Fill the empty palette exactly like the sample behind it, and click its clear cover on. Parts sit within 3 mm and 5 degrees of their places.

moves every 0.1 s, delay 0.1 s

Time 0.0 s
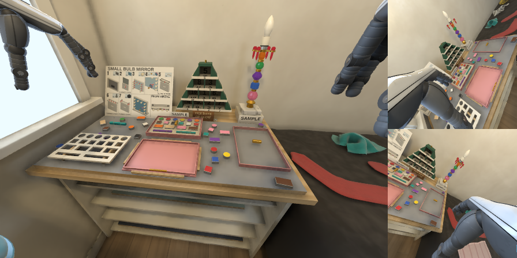C533 R548514284500600500549500587096t515488623i521606624m504606625e593490223 L435516321500600500451500413096t515512623i521394624m504394625e379516270 E529533

hold
B501504494
B503512480
B507523463
B510532449
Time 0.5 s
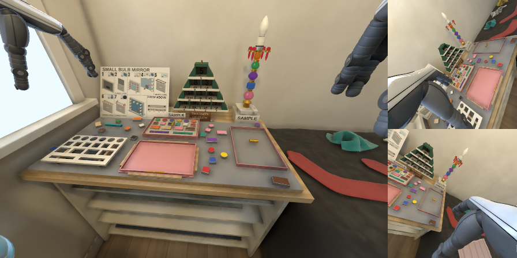C533 R548514284500600500549500587096t515488623i521606624m504606625e593490224 L435516321500600500451500413096t515512623i521394624m504394625e378516268 E529533

B511537441
B511537441
B509533448
B507524462
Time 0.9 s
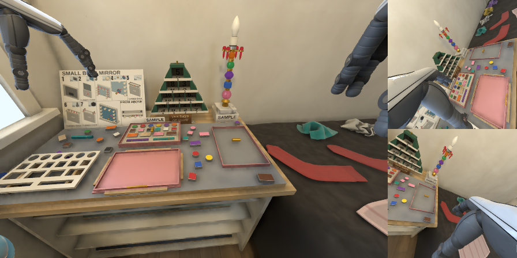C533 R548514284500600500549500587096t515488623i521606624m504606625e593490224 L435516321500600500451500413096t515512623i521394624m504394625e379516266 E529533

B504512480
hold
hold
hold
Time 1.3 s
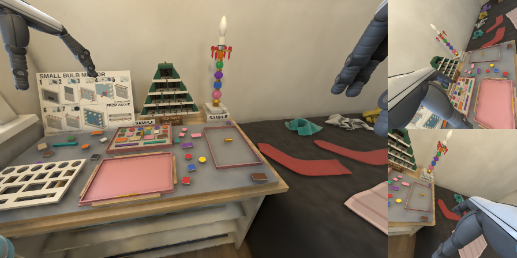C533 R548514284500600500549500587096t515488623i521606624m504606625e593490223 L435516321500600500451500413096t515512623i521394624m504394625e379516270 E529533

hold
hold
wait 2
R499496499e500499502 L499496499e499497500
R499490498e500497503 L499491498e499491499
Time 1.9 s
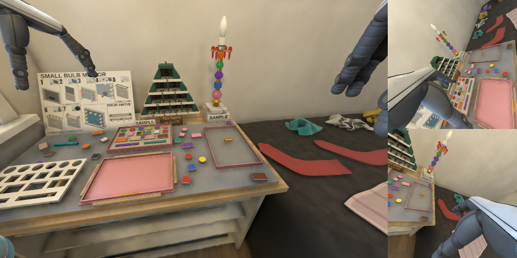C533 R548514284500600500549500587096t515488623i521606624m504606625e593490223 L435516321500600500451500413096t515512623i521394624m504394625e379516270 E529533

R499484498501500500500e499492502 L499485498e498484497
R499480499e497487501 L499480499501500500500e498478495
R499475499e495484500 L500475499e498473494
R499473499e494482499 L500473499e499470493
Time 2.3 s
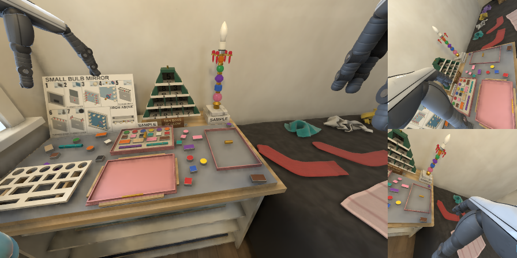C533 R549513286500600501549499587096t515488623i521606624m504606625e593492227 L436515324500600501451501413096t515512623i521394624m504394625e380515271 E529533

R500475500e495481497 L500475500e499471493
R500478500e496482497 L500478500e498473494
R500479500e496482496 L500479500e498475495
R500479500e496482496 L500479500e499475495
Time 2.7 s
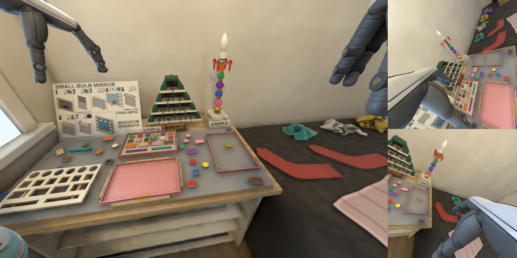C533 R552512291500600501549500587096t515488623i521606624m504606625e594493231 L439514328500600501451501413096t515512623i521394624m504394625e382511273 E529533

R501480500e496482496 L500480500e498476495
R501480500e496482496 L500479500e498475495
R500481500e496482496 L500480500e498476495
R500480500e496482497 L500480500e499476496
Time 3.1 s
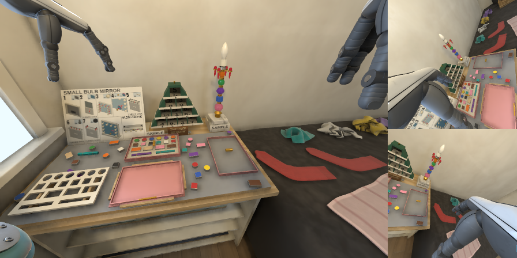C533 R554513295500600501549500587096t515488623i521606624m504606625e595495233 L441514332500600501451501413096t515512623i521394624m504394625e384511275 E529533

R500479501e495481497 L500479501e499475496
R500479501e495480496 L500479501e499475496
R500480500e496481497 L500480500e499476496
R500481500e497482497 L500481501e499476497
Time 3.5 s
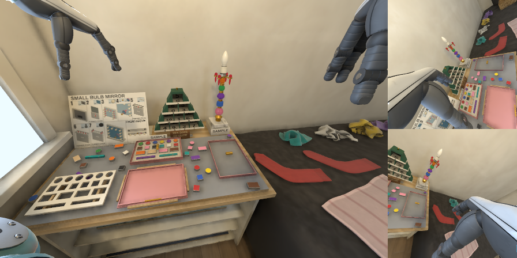C533 R556513299500600501549500587096t515488623i521606624m504606625e595497235 L443515336500600501451501413096t515512623i521394624m504394625e386509277 E529533

R501480501e496481497 L501480501e499475497
R501480501e496480497 L501479501e500475497
R501480501e496481497 L500479501e500475497
R501482501500500500500e496482498 L500482501e500477498
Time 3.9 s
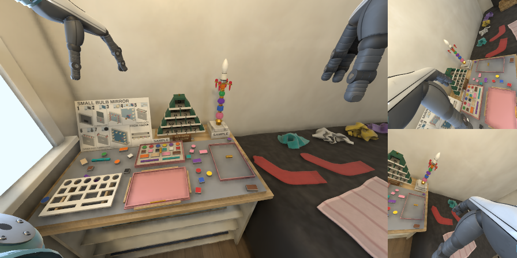C533 R559514303500600500549500587096t515488623i521606624m504606625e595497238 L445515340500600501451501413096t515512623i521394624m504394625e388506280 E529533

R500486502e498485499 L501486501499500500500e498480499
R500492502e500490500 L501492501e498487501
L501497502
hold
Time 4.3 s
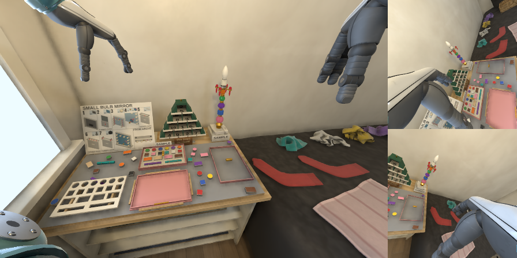C533 R560516307500600500549500587096t515488623i521606624m504606625e596500240 L447518343500600500451500413096t515512623i521394624m504394625e389508282 E529533

hold
hold
R500499499
hold
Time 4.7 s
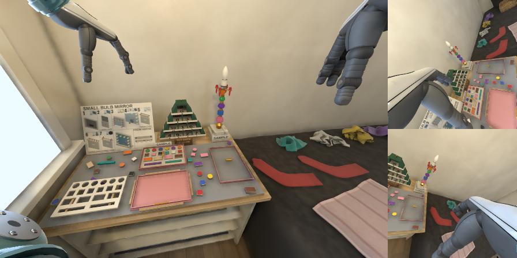C533 R560516307500600500549500587096t515488623i521606624m504606625e596500240 L447518344500600500451500413096t515512623i521394624m504394625e389508282 E529533

R501499500499500500500 L500500500i499500500m500508500
R500499500 Li497500500m500530494
Li495500500m501553474
Li495500500m502552453
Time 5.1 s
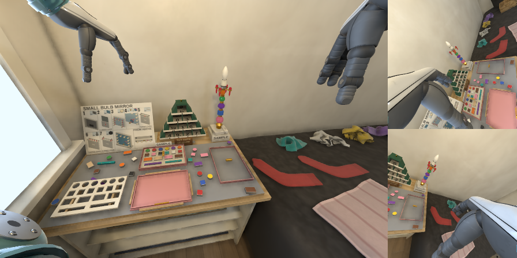C533 R560516307500600499549500587096t515488623i521606624m504606625e596500240 L447518344500600500451500413096t515512623i520394624m504404625e389508282 E529533

Lm501532456
Lm501511474
R500500500 Lm501502491
hold
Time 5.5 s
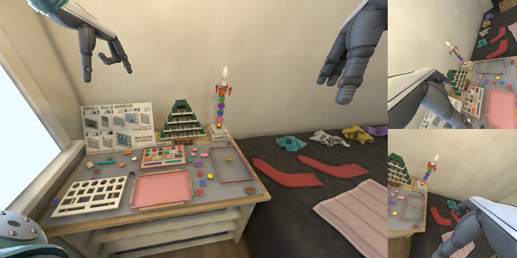C533 R560516307500600499549500587096t515488623i521606624m504606625e596500240 L447518344500600500451500413072t515512623i515395624m506456577e389508282 E529533

hold
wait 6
L498503500500499500500t500496501i500507502
L495508499500497500500
L488521499500492500500t500496501
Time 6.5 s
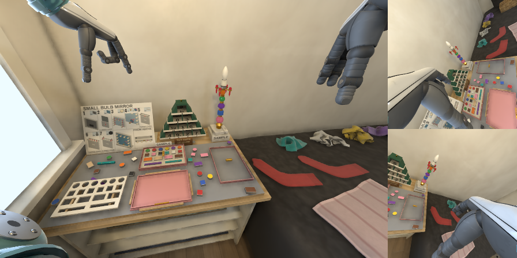C533 R560516307500600500549500587096t515488623i521606624m504606625e596500240 L447518344500600500452500413070t515512623i515396624m506457575e389508282 E529533

L482533499500487500500t500496501i500503501
L481536498500487500500t500492502i500506501m500500498
L483533498500488500500t500497501i500502500m500500499
L485530499500488501500t500494501i500505501m500500498e491529499
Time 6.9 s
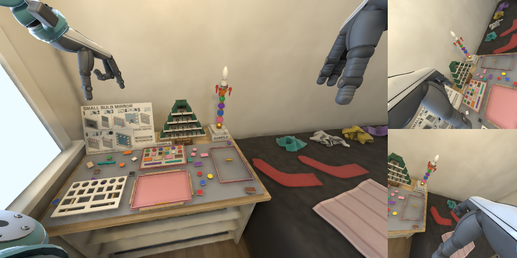C533 R560516307500600500549500587096t515488623i521606624m504606625e596500240 L441530343500600500465500406061t515506625i515403626m506457574e383521284 E529533

L484532499500487501500t500490501i500508501m500500497e489505475
L476543497500483501500t500489501i500510501e487490454
L470555496500480500500t500505498i500494498m500500502e489489449
L467561497499478499500i500489498
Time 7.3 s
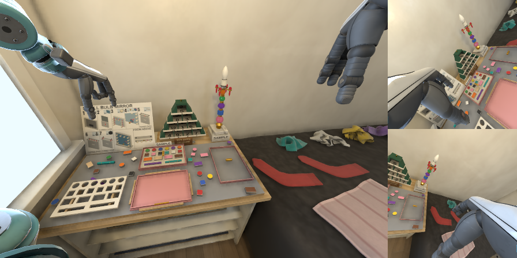C533 R560516307500600499549501587096t515488623i521606624m504606625e596500240 L433545343500600501485501401046t515496626i515412627m506456571e378526275 E529533

L467563497499477500500t500510498e498488466
L467562497500477500500
L467562496500477500500
L467562497500476500500
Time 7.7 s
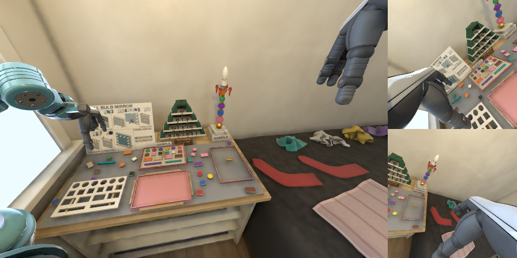C533 R560516307500600500549500587096t515488623i521606624m504606625e596500240 L419571341500600500518500402061t515505624i515401625m506457574e377522260 E529533

L467562497500476501500
L467563497500477501500
L467564497500477500500e498518520
L467565498500476500500
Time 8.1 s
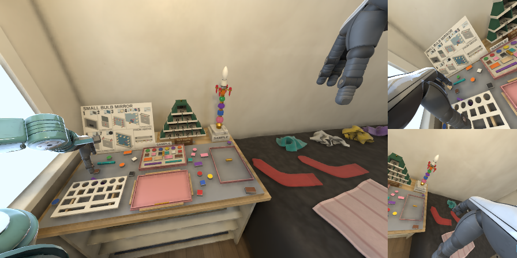C533 R560516307500600500549500587096t515488623i521606624m504606625e596500240 L403601340500600500554500416061t515505624i515401625m506456574e376526265 E529533

L468565498500477501500
L472558498500480501500
L477547498500484501500
L485530499500489501500
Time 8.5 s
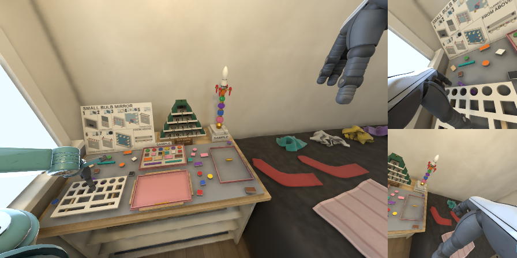C533 R560516307500600500549500587096t515488623i521606624m504606625e596500240 L392624339501600500575500434061t515505624i515401625m506456574e377533274 E529533

L493516499500494500500
L498506500
L499501500
hold
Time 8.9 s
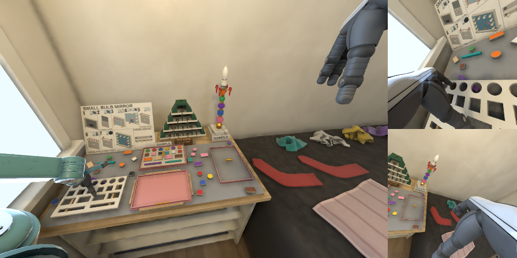C533 R560516307500600500549500587096t515488623i521606624m504606625e596500240 L388633339500600500582500442061t515505624i515401625m506456574e378536279 E529533

hold
hold
L500505499
L500510498
L500512499
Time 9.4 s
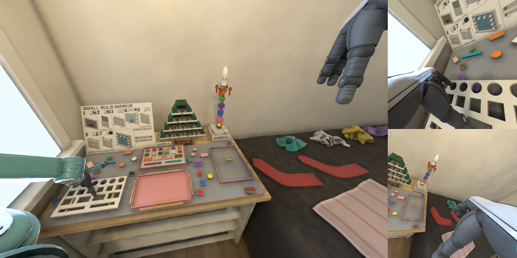C533 R560516307500600500549500587096t515488623i521606624m504606625e596500240 L388634338500600500581500442061t515505624i515401625m506456574e378536279 E529533

L500510500
L500507500
L500504500
L500502500
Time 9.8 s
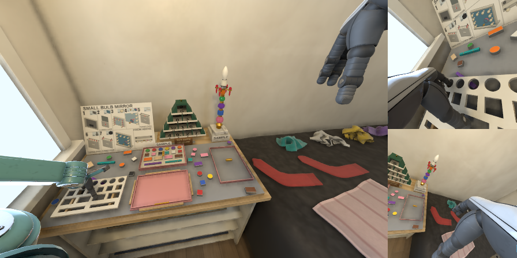C533 R560516307500600500549500587096t515488623i521606624m504606625e596500240 L388638338500600500581500442061t515505624i515401625m506456574e378538281 E529533

hold
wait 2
Lt500494500i500505500
L500500500500500501500
Lt500494500i500505500
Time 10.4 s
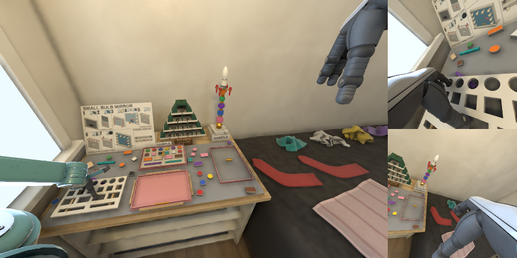C533 R560516307500600500549500587096t515488623i521606624m504606625e596500240 L388638338500600500581500442057t516502624i515404626m506456574e378538282 E529533

Lt500494500i500505500
Lt500494500i500505500
L500499500t500497500i500502500
Lt500492501i500507501m500500498
Lt500487501i500513501m500500497
Lt500486501i500514501m500500497
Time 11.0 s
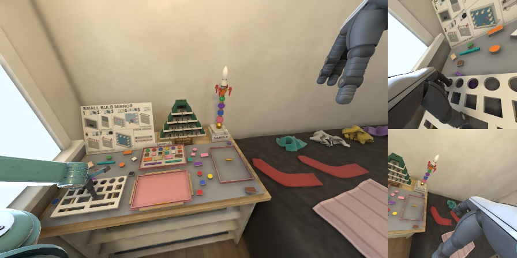C533 R560516307500600500549500587096t515488623i521606624m504606625e596500240 L388638338499600500581501442050t516497625i515408625m506456573e378538282 E529533

Lt500486500i501515501m500500497
L500496500m500500497
L500493500m500500497
L503491501i500514500m500500497
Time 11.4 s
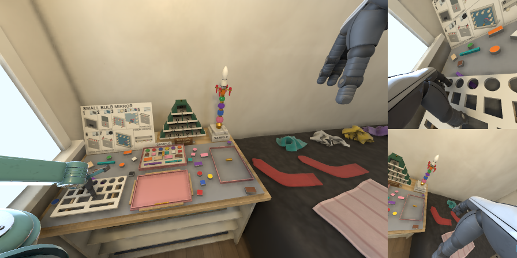C533 R560516307500600499549500587096t515488623i521606624m504606625e596500240 L388637338500600500581501442049t515497625i516408626m506456569e378538281 E529533

L507491501
L518492503499500499500m500500497
L529494505
L541497506m500500497
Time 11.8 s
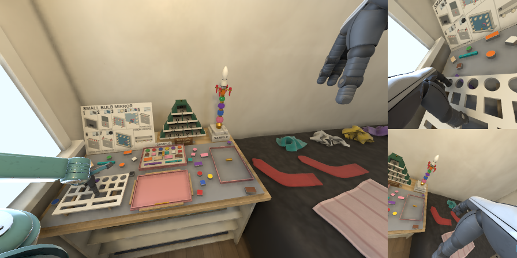C533 R560516307500600500549500587096t515488623i521606624m504606625e596500240 L393634339500600500581500442049t515497625i515409625m506456566e378538281 E529533

L548498507499500500500
L552499507
L552500507m500499499
L553500507499500499500
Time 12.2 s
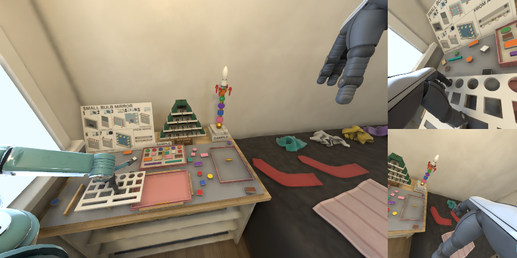C533 R560516307500600499549500587096t515488623i521606624m504606625e596500240 L413633342500600499582499442049t515497625i515409625m506456564e382545291 E529533

L553500508
L552501508499500499500
L552502508499500499500e534519533
L552503507
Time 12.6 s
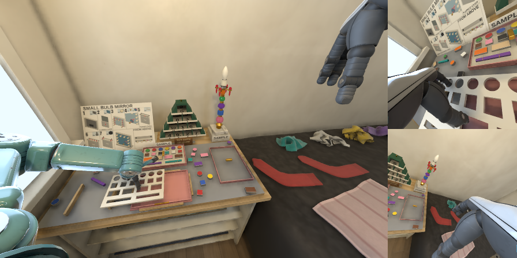C533 R560516307500600500549500587096t515488623i521606624m504606625e596500240 L435634345501600497582498442050t515497625i515409625m506455563e393555304 E529533

L551504507499500500500
L544505506
L536505505499500499500
L523503503
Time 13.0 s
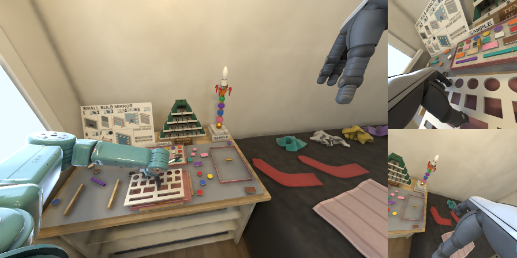C533 R560516307500600499549500587096t515488623i521606624m504606625e596500240 L457636348501600496582496443050t515497625i515409625m506455563e411563318 E529533

L511502502
L504501501
hold
hold
